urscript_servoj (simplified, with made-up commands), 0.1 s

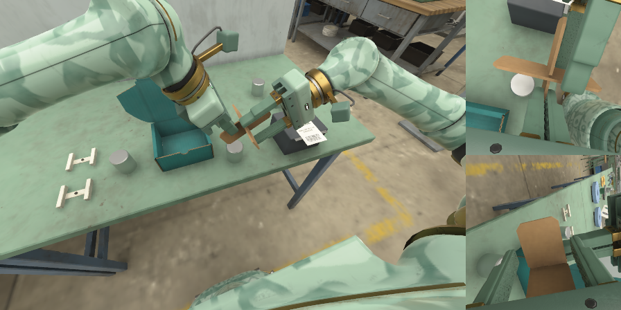R joints 51 66 -31 127 -80 72 26, 413 -152 160, 1 87 -50, 1 50 87, 62. L joints 103 12 -77 104 116 -86 28, 434 -109 162, 0 -50 -86, -100 0 0, 2. Torso joints 218. Base. Head -20 54. Camera 189 -25 421, 55 -20 -81, -34 -94 0
right: servoj([0.8918, 1.1605, -0.5443, 2.2233, -1.4047, 1.2612, 0.4510])
right: rq_move(111)
left: servoj([1.8033, 0.2061, -1.3518, 1.8143, 2.0292, -1.4939, 0.4815])
left: rq_move(250)
set_torso([0.218])
set_base([0.000, 0.000, 0.0000])
set_head([-0.3478, 0.9442])

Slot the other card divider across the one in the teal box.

right: servoj([0.8899, 1.1685, -0.5372, 2.2209, -1.3946, 1.2657, 0.4425])
left: rq_move(255)
set_base([0.000, 0.000, -0.0003])
